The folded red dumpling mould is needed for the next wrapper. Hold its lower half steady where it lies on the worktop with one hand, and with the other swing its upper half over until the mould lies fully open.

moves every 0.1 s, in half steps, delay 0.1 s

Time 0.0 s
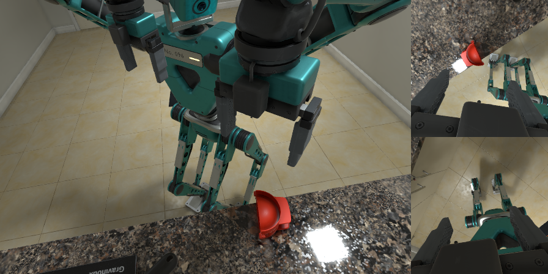C546 R457575376500600500419500559094e401534421 L512567308500600500419500559094e563535356

hold
R500504500 L500504500
R500516500e500516500 L500516500e500516500
R500532500e500534500 L500532500e500534500
R500546500e500544500 L500546500e502544499
R500552500e496546498 L500554500e504546499
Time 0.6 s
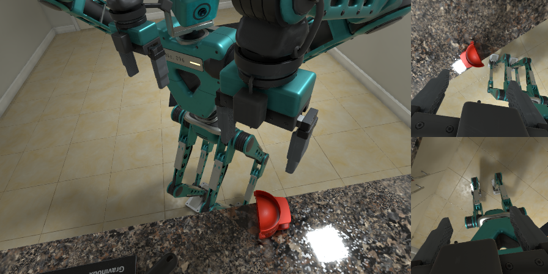C546 R457581376500600500419500559094e401537421 L512573308500600500419500559094e563539356

R500548500e499542498 L500546500e503542500
R500538500e500540500 L500538500e500540500
R500536500e501540502 L500538500e500540500
R500542500e500540500 L500542500e500542500
R500540500e500540500 L500540500e500540500
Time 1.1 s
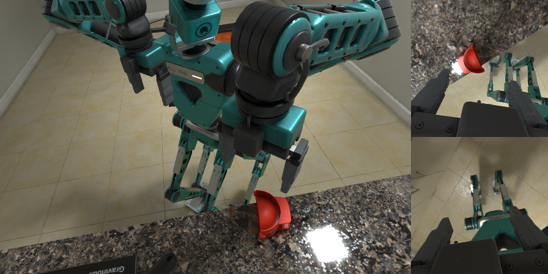C546 R457593376500600500419500559094e400549421 L512585309500600500419500559094e564551356

R500536500e500540500 L500536500e498538501
R500528500e504536502 L500528500e494536502
R500514500e504522502 L500514500e494522502
hold
hold
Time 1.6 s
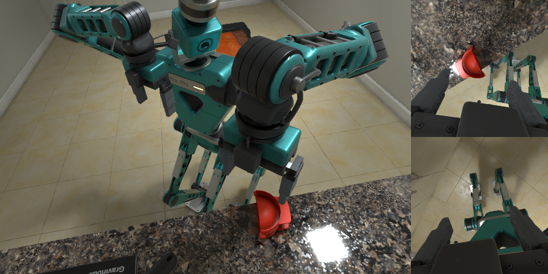C546 R457600376500600500419500559094e401559421 L512592308500600500419500559094e563560356

hold
hold
R513510490494500492491 L508516504503492498494
R528518481488500484483 L513532508505484496489
R539522473483500478500 L516538508508482497500
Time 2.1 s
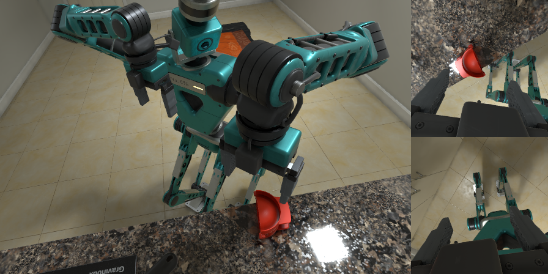C546 R459602374504600497419505559091e400559421 L513595309501600502417500556092e564561356

R546524468479500473482 L518540511508482497490
R547524469478500471500 L518540511508482497500
R549524468479502473491e484518495 L523540510509482498495
R549524468479502473500e485518494 L524540509507482500500
R549526468478500471491e483522491 L526538508507482500494
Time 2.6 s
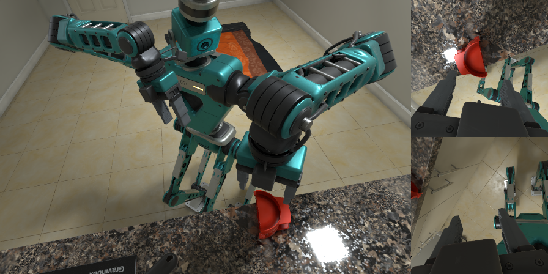C546 R472608366528593479425536556059e396565418 L519606312502600509408498540072e569565356

R546524468478500471500 L524536509508482501500
R546522468478500471491 L526534508508482504495
R547522467478500471500 L528532507505484506500
R546522468478500471492 L525528506505486506494
R546520468478500471500 L524526505505486506500
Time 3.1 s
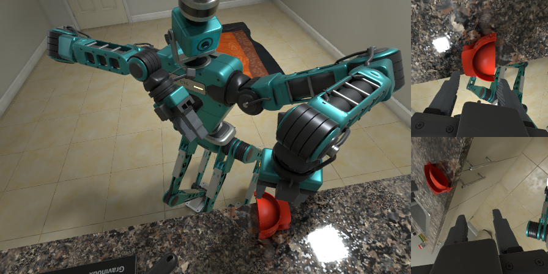C546 R485615357552576461439565545038e392571415 L526615314496599515403493524057e578574357

R546520468479502473491 L522522503503486508495e525526513
R546518468479502473500e520494487 L518518501503488510500e522520516
R544518472478500474491e521498484 L514514499501490512494e521524511
R541518474481500475500e505544466 L510510497500492510500e519528508
R537516477482500476500e487602450 L506508498499492508500
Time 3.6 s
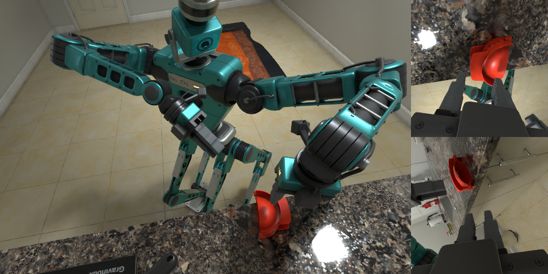C546 R498620348568552448458586531017e396573410 L531620315485597517402483513044e585582360

R537514472481500475492 L503506498497492510495
R539514468479502473500 L505504496496492511500
R540514467477502473491 L504502495497492512494
R541516469477502473500e529672478 L500502497494492512500
R540518470479502473500e542666493 L500502497491494512500
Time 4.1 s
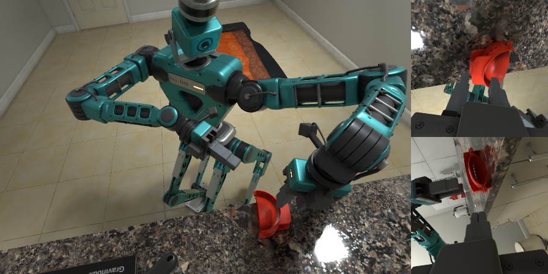C546 R509625341577523441482597514000e396609397 L532622314474596512404473506033e589587363

R537516472482502476500e552642506 L503502500491494512500
R532516476486500485500e552602508 L504502502491492512500
R529516478e545560503 L504502502490492510500
R522514483 L504502502493494508500
L501502502496498505500
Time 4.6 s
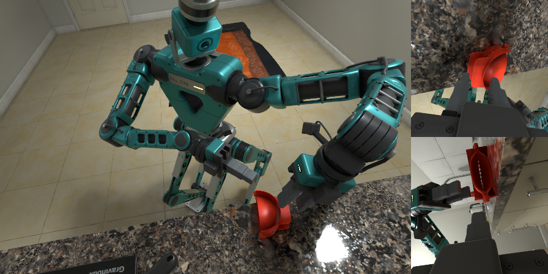C546 R518629334579504439496600502000e408641397 L532622314464593502407464502033e593588371

hold
hold
hold
R519504485
R538508471
R546512468 L502500499
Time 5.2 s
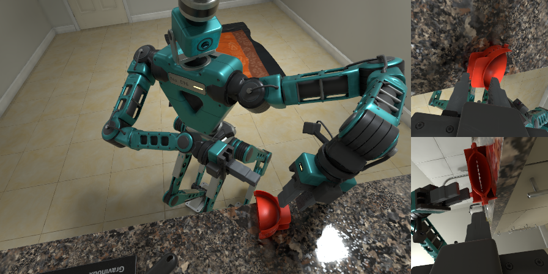C546 R520630332579505439496600502000e412642396 L532622314462593501407462502033e594588373

R543512470
R535508473
R527504477500502500500
R518502484
R508502491
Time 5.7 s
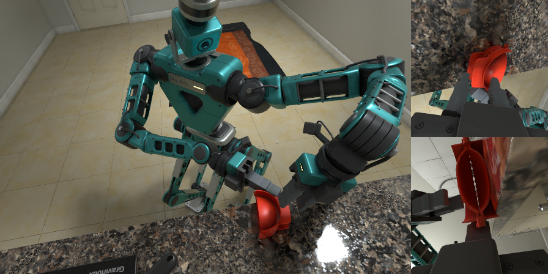C546 R531632324579505439496600502000e424641393 L533622314462593501407462502033e593588373

R498504491
R494504492e501504502
R495506494e501510504
R498510497e500508503
Re498504501
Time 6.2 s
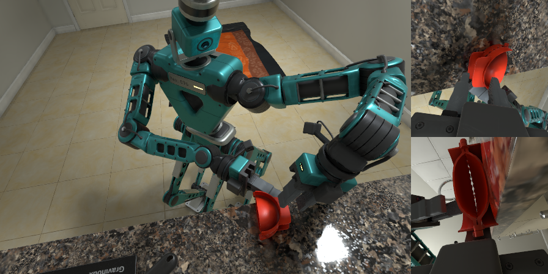C546 R532633322579505439496600502000e426642393 L533622314462593501407462502033e593588373

hold
hold
R500504500 L494520499500494500500
R500506500 L489536498500490500500
L489532498
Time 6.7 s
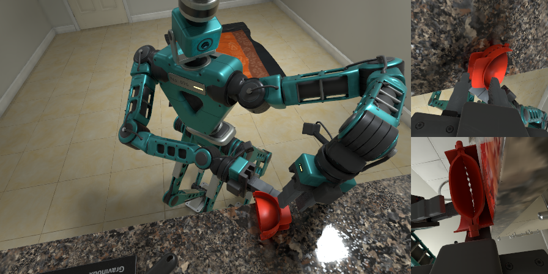C546 R532634322579504439496600502000e426642393 L532624314462593500407462500033e594588373

L492522499500498500500
L494516499
L497508500
L500504500
hold
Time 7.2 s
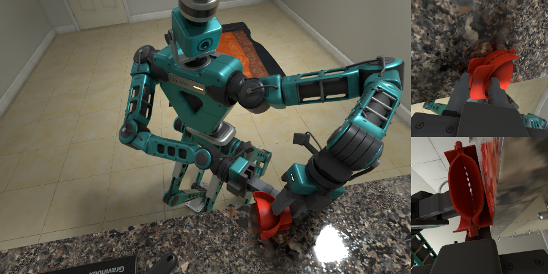C546 R532634322579504439496600502000e426643393 L530630314462593499407462498033e594589373

L500500500
hold
L499498498500500500495
L494490499
L490480500500502500489
L487472500
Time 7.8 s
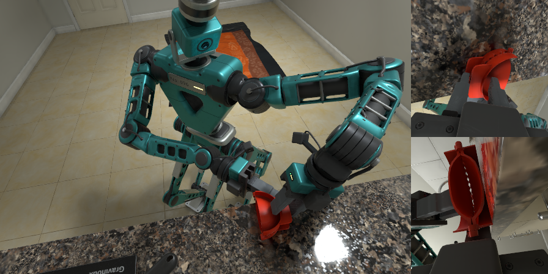C546 R532634322579504439497600502000e426643393 L529628314463593499407463498029e594589373

L484470499502500499493
L482470499501500492500
L480474500501500484494
L477480500502500476500
R499506498 L479482499503500470497
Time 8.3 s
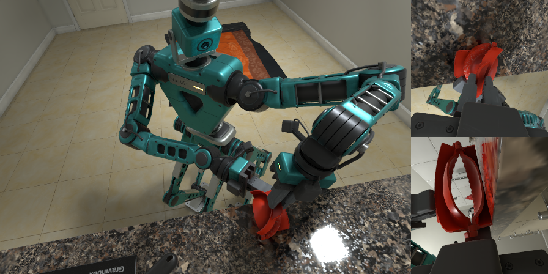C546 R532634322579504439497600502000e426643393 L524620314471596500404471498013e591589366

L475486497503500468500
L469488499502500466500
L464494499502502466500
L464498499505500466500
L464504499505500466500
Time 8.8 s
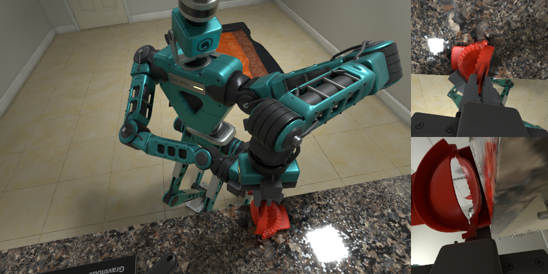C546 R532634322579504439497600502000e426643393 L516617313503600503400503498010e575570358

L463508501503500465500
L466514501502500466500e415468471
L467518500503500468500e422488464
L473522498505498466500e425498461
L476526498502498466500e424504462
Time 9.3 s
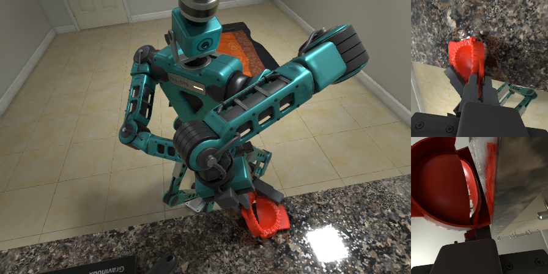C546 R532634322579504439496600502000e426643393 L507620314536593507407536498010e551558350

L480530500501500464500e429512463
L483532501500500467500e435524461
L486530498500500477500e458530464
L492528499500500487500e480532470
L494526499e493526478
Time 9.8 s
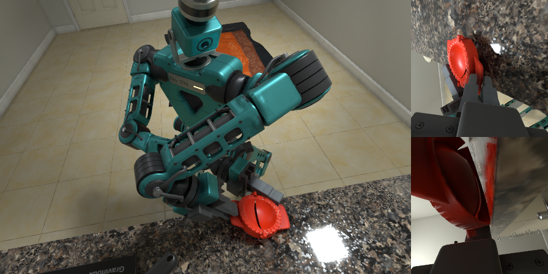C546 R532634322579504439496600502000e426642393 L502628313560579508420561499010e533563339

L497524500e501520484
L500520500500500500500e502514489
L500516500500500500497
L496510501500500500503
L493504500
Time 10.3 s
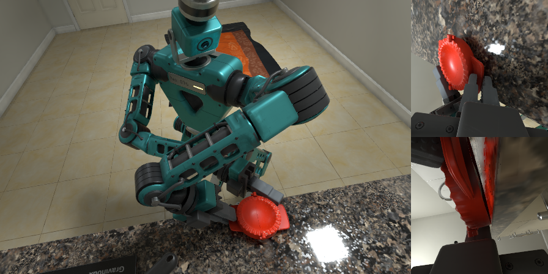C546 R532634322579504439497600502000e426642394 L501634313561579508421562498010e532568335

L494502499
hold
L499500498500500500496
hold
L500500500
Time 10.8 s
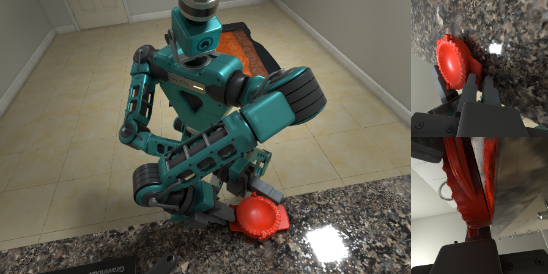C546 R532634322579504439497600502000e426643394 L500634313561578508421562498011e531568335

hold
hold
R500498500 L494484499
R498490504e497500500 L492466499500500503516
R491484517e489512506 L489450498498500514500
R479482531e478522514 L487442500498500527539
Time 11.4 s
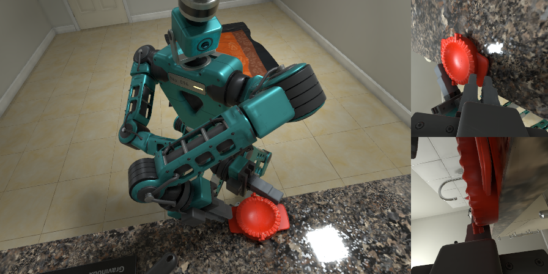C546 R531633323579504439496600502000e426642393 L499629313560580508420560498016e531567336

R461482547e459528521 L487440500497500532500
R446484558500500500540 L489442498495500534500
R438490560 L490446497495500534500
R436490558 L492452499496500531500
R449492549 L493464500497500522500
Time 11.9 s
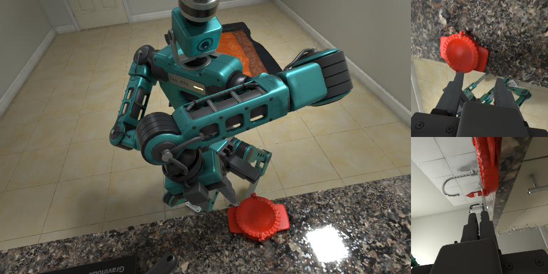C546 R518629337579505438496600503011e413649400 L496613313532595504405532496050e543564341

R464494535 L494474499499500516500
R482498519e484510515 L499486498499500508500
hold
hold
hold
